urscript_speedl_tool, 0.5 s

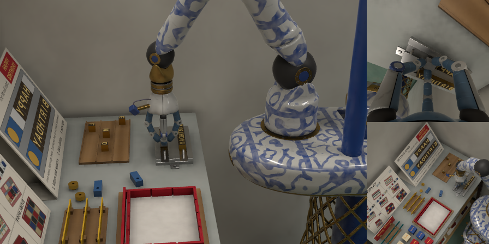R -67 799 1459, 1 100 -1, -6 1 100, 17, tips 0 -14 145, 16 9 145, -15 8 146. Base. Camera 851, -1 46 89, 100 2 0

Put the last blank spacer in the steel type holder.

speedl(in_tool([-0.001, 0.001, 0.011, 0.00, 0.00, -0.05]), a=5)
rq_move(253)
set_thumb([0.000, 0.000, 0.002])
set_index([-0.002, 0.002, 0.000])
set_middle([0.002, -0.001, 0.000])
set_base([0.000, 0.000, 0.000])
